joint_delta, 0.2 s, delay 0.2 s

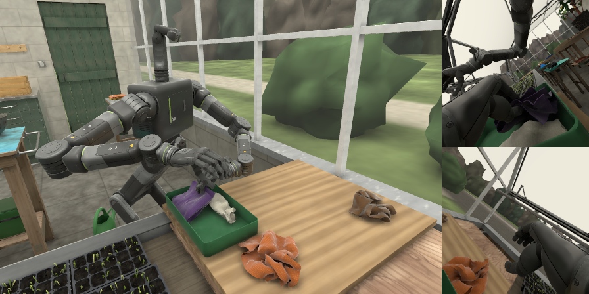R joints -29 72 29 127 12 -31 64, 478 -410 1030, 70 -1 -71, 71 -2 70, 50, tips 15 14 124, 21 79 125, 4 79 126, -12 80 122, -27 81 109. L joints 59 2 -87 68 -31 55 80, 296 -223 855, -41 -62 -67, 36 56 -74, 1, tips 16 -33 125, 22 -50 125, 4 -48 127, -12 -47 122, -28 -90 109. Torso joints 282. Base. Camera 779 -998 1379, -41 84 -36, 90 43 -4

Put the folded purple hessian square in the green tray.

R500500500500500500500501t500500500i500500500r500500500l500500500 L509501488498489495505499t500486496i499509497m501505497r500500500l500500500 B500500500
